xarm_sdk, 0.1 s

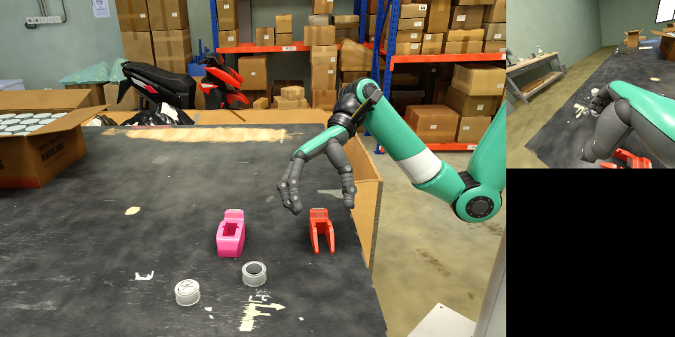R 538 -227 142, 37 53 -76, 83 -56 0, 84, tips 22 6 153, 30 110 155, 6 110 154. Camera 1040 174 508, -58 -70 -42, -76 65 -4
arm.set_servo_cartesian([537.6, -226.9, 141.8, 179.7, -40.2, 55.9])
arm.set_gripper_position(598)
arm.move_thumb(21.5, 6.2, 152.9)
arm.move_index(29.8, 110.4, 154.7)
arm.move_middle(5.8, 110.2, 154.2)

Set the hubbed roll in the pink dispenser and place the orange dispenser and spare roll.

arm.set_servo_cartesian([503.0, -256.9, 116.7, 179.7, -44.8, 51.8])
arm.set_gripper_position(601)
arm.move_thumb(21.7, 5.7, 152.9)
arm.move_index(29.8, 110.0, 154.0)
arm.move_middle(5.8, 110.5, 154.3)
